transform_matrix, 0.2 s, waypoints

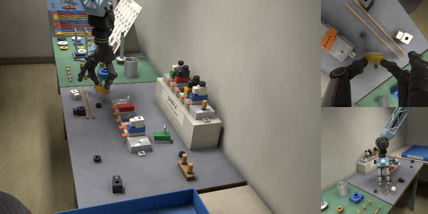R 641 -87 82, 0 0 -100, -29 96 0, 34, tips 0 -31 176, 30 99 175, 0 27 179, -30 99 175. Camera -73 -1199 681, 62 63 -47, 74 -66 9
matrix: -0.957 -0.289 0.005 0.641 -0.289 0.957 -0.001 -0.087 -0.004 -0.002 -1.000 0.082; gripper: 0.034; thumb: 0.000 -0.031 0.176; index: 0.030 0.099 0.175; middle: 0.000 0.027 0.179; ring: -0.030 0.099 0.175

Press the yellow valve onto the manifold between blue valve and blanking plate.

matrix: -1.000 0.012 0.004 0.616 0.012 1.000 -0.002 -0.122 -0.004 -0.002 -1.000 0.103; gripper: 0.020; thumb: 0.000 0.000 0.163; middle: 0.000 -0.017 0.157
